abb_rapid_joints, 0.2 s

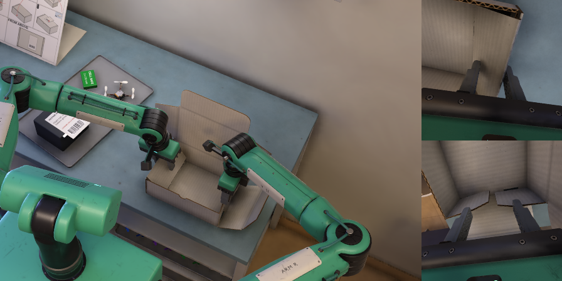R joints 88 36 -100 102 -94 79 -25, 572 -141 913, 1 1 -100, 100 2 1, 66. L joints 83 31 -98 102 76 -72 74, 576 74 884, 13 -11 -99, 0 99 -11, 37. Torso joints 645. Base. Camera -258 -373 2356, 54 20 -82, 45 -89 8
T_ROB_R: MoveAbsJ [88.2,36.0,-100.0,102.1,-94.2,78.5,-24.6], vmax, fine, tool0;
T_ROB_R: g_MoveTo 66.4;
T_ROB_L: MoveAbsJ [82.7,30.9,-98.0,102.4,75.7,-71.7,74.3], vmax, fine, tool0;
T_ROB_L: g_MoveTo 36.9;
Set_torso [644.7];
Set_base [0.0,0.0,0.0];

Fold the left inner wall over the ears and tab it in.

T_ROB_R: MoveAbsJ [87.4,35.8,-100.5,101.4,-94.6,78.1,-24.9], vmax, fine, tool0;
T_ROB_R: g_MoveTo 67.7;
T_ROB_L: MoveAbsJ [83.4,29.2,-102.4,104.6,63.7,-72.7,82.0], vmax, fine, tool0;
T_ROB_L: g_MoveTo 32.7;
Set_torso [643.8];
Set_base [-0.1,0.0,0.0];
